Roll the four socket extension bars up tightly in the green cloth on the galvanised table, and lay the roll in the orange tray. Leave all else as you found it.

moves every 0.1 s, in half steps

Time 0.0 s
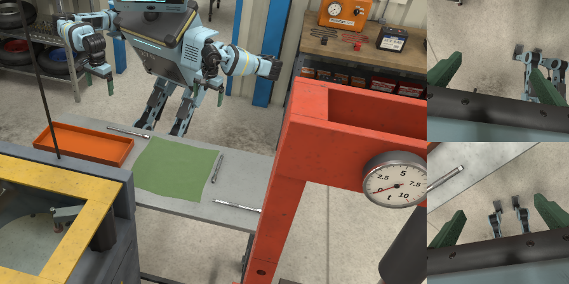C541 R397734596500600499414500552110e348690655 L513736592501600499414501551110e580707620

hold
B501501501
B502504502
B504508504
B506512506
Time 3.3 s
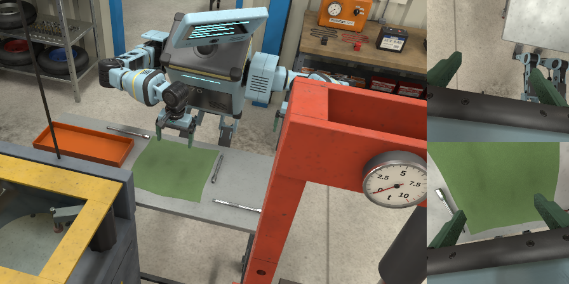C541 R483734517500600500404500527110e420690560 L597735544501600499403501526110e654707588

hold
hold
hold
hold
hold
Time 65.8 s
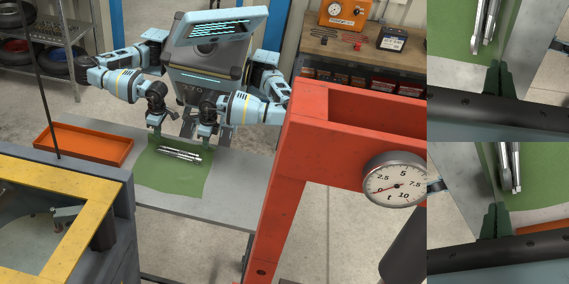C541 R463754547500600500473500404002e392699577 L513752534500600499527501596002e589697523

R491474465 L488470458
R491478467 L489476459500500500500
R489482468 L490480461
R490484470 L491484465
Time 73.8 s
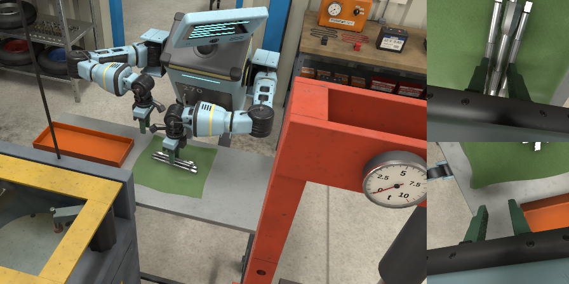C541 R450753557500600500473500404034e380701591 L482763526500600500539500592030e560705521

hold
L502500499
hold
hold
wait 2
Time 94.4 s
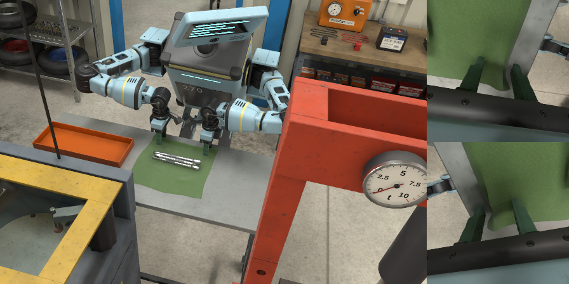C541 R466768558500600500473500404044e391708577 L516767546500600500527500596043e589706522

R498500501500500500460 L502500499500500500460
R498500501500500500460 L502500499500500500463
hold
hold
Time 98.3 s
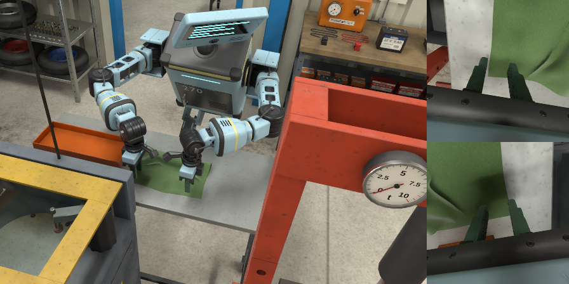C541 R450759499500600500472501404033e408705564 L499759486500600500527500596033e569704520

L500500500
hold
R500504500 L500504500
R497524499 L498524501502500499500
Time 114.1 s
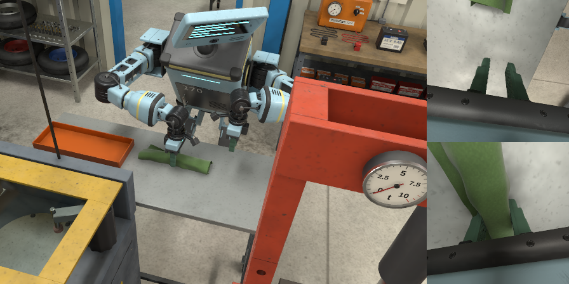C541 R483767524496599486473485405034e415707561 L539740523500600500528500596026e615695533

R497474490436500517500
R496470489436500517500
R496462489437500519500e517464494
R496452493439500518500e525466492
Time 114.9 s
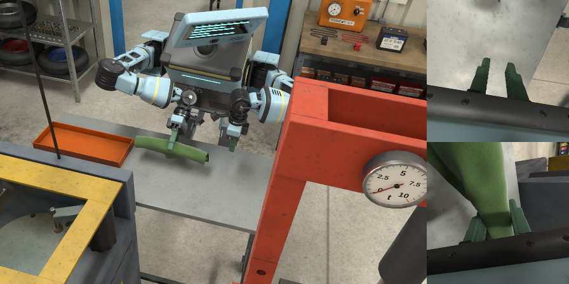C541 R479746521478557421485418445034e418692561 L539740523500600500528500596026e615696533

R440422496487500504500e442454540
R417444498492502502500e419468554
R400470497e404486567
R391488495498500501500e398500580
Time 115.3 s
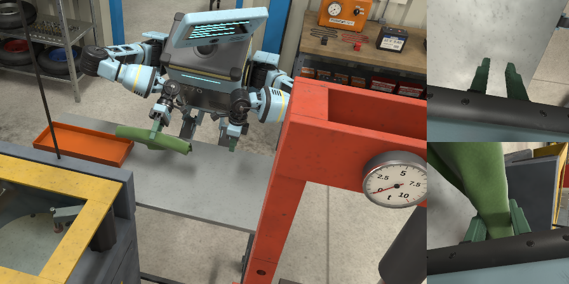C541 R459737520477554419486416448034e401685572 L539740523500600500528500596026e615696533

R387496497e401504591
R386496497e408510599
R389496500e420520602
R387498503e425522611
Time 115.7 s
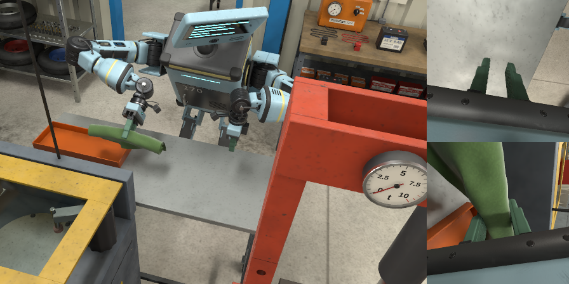C541 R434737520477553419486415449034e381688594 L539740523500600500528500596026e615695533

R391500506499498498500e438524615
R389498507e448526618
R388498511498498501500e461532614
R389498513498498501500e471536610
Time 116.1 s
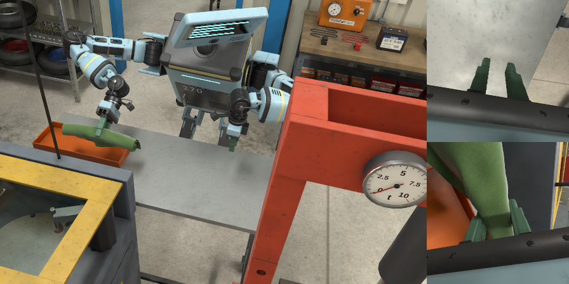C541 R409737521478553418487415448034e370694619 L539740523500600500528500596026e615696533

R392498512498498501500
R398498510498498501500
R416496508
R439496507498498501500
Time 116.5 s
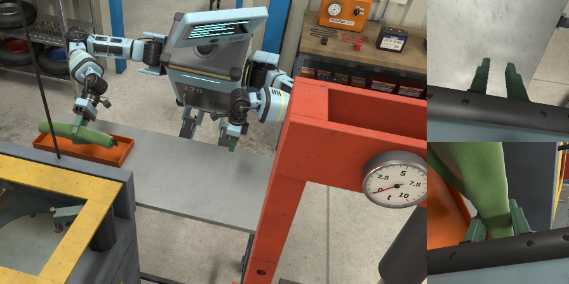C541 R388738523479553418487415449034e367701637 L539740523500600500528500596026e615695533

R470496505
hold
hold
hold
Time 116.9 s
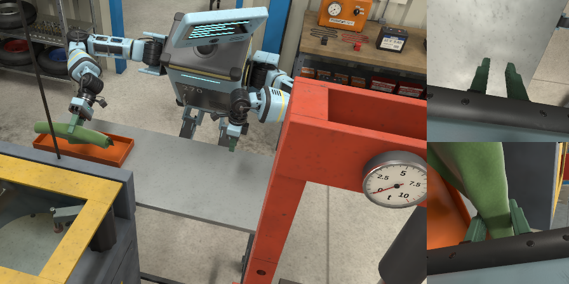C541 R386738524480553418488415449034e367703640 L539740523500600500528500596026e615695533

hold
hold
hold
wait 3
R502518508
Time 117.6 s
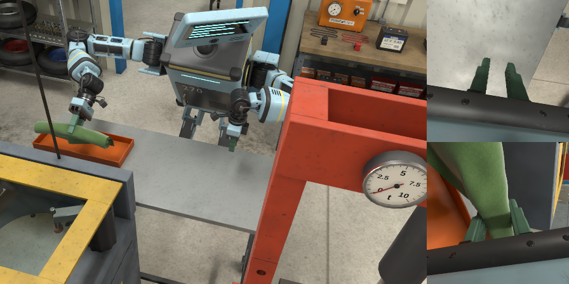C541 R386738524480553417488415449034e367703640 L539740523500600500528500596026e615695533

R504542513
R506554517
R504552520502500499500
R507548527511500496500
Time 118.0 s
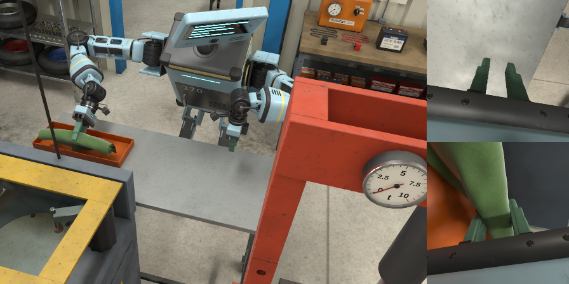C541 R387751527480554419487416447034e367706641 L539740523500600500528500596026e615695533

R510542537523500493500
R510532539531500492500
R510524537537500492500
R508518531541500491500
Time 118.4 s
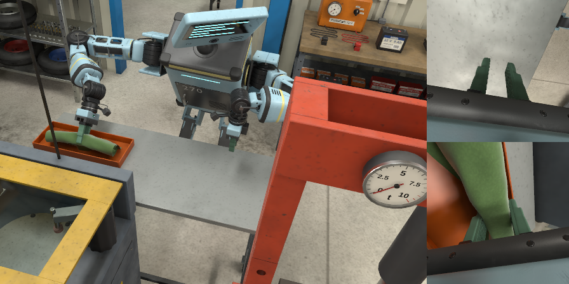C541 R388758534483572433483431430034e367705641 L539740523500600500528500596026e615695533

R506514525543500490500
R505512522545500490500
R506508519544500488500
R506506519544500488500e507470445
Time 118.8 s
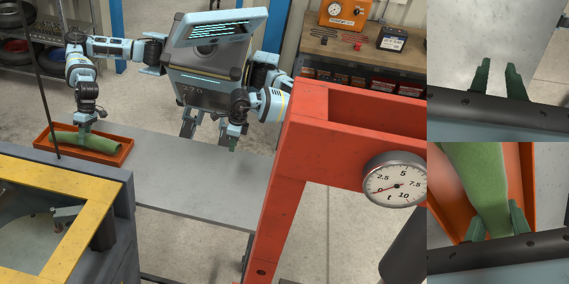C541 R390762540492594466478465409034e367701632 L539740523500600500528500596026e615695533

R504506518547500489500
R503504516547500489500
R505504515543500490500
R503500510525500494500
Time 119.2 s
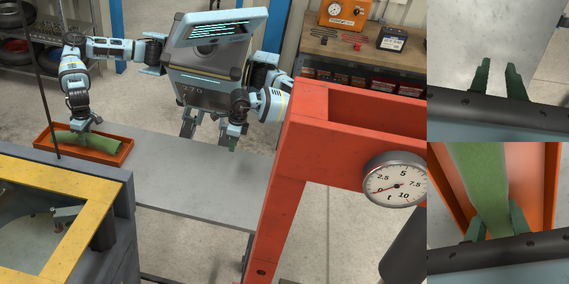C541 R391763543500600499477499403034e370695618 L539740523500600500528500596026e615695533

hold
hold
hold
hold
hold
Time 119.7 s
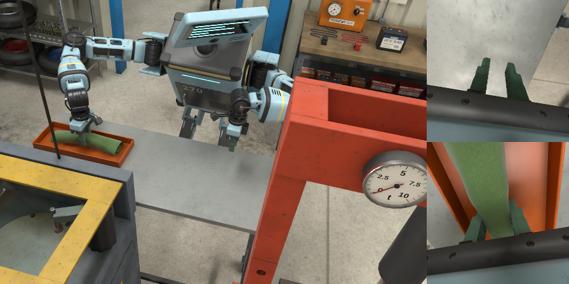C541 R391764543500600500477500403034e370695617 L539740523500600500528500596026e615695533

R502498506
R502502508
hold
R501498504
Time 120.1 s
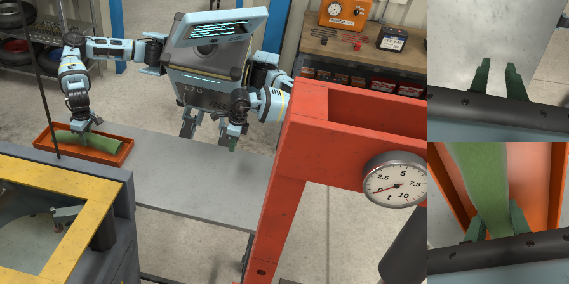C541 R391764544500600500477500403034e370696617 L539740523500600500528500596026e615695533

R501498502
hold
hold
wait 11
R500504500500500500532
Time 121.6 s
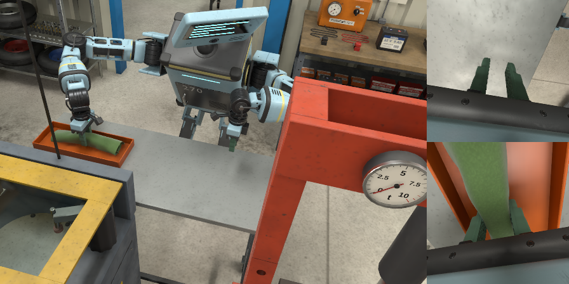C541 R391764544500600500477500403034e370696617 L539740523500600500528500596026e615695533

hold
hold
hold
hold
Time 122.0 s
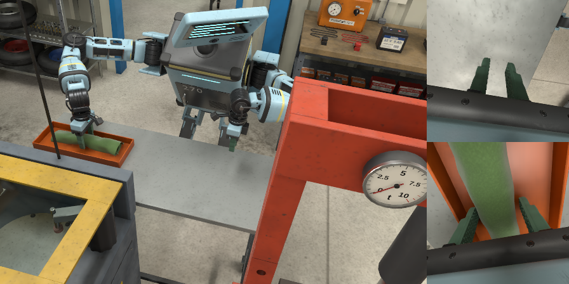C541 R391765544500600500477500403066e370696617 L539740523500600500528500596026e615695533

hold
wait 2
R500494500
R500472500
R500450500e502482506
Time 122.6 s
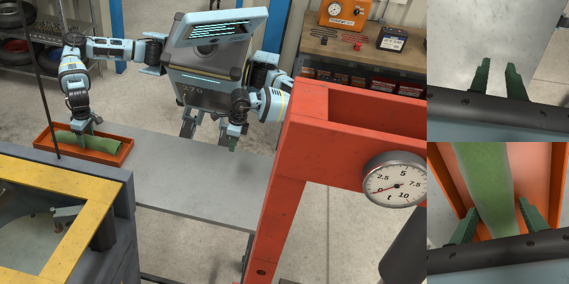C541 R391762544500600500477500403066e370695618 L539740523500600500528500596026e615695533

R501440502e502476508
R502438508e501482510
R507436521e496498520
R510436539
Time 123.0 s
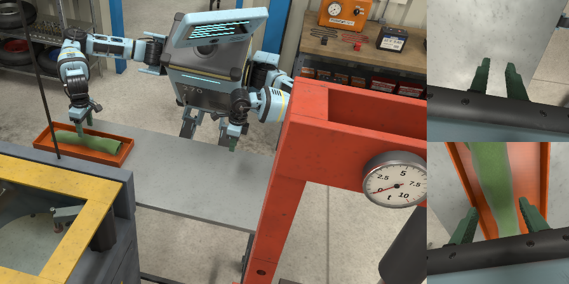C541 R392748546500600500477500403066e369692621 L539740523500600500528500596026e615696533

R515432558
R519432563e493506544
R515446554e495510535
R510464537
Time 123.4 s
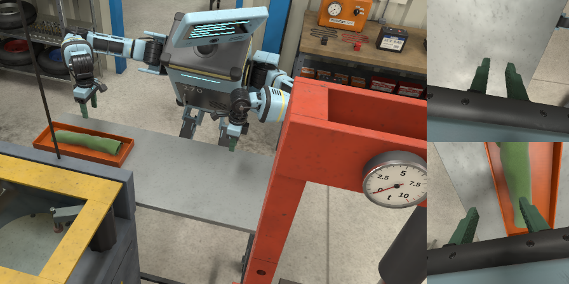C541 R395735558500600499477499403066e368694630 L539740523500600500528500596026e615696533

R504482518
hold
hold
hold
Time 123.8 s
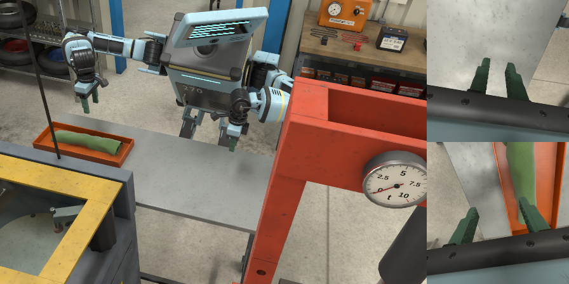C541 R396732561500600500477500403066e368694632 L539740523500600500528500596026e615696533

hold
hold
hold
hold
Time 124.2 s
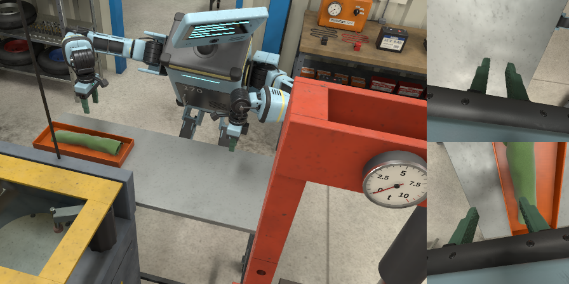C541 R396732561500600500477500403066e368694632 L539740523500600500528500596026e615696533

hold
hold
hold
hold
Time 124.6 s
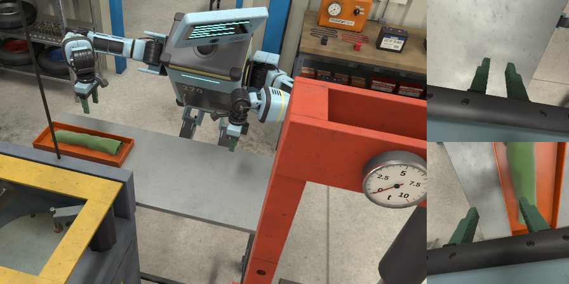C541 R396732561500600500477500403066e368694632 L539740523500600500528500596026e615696533

done
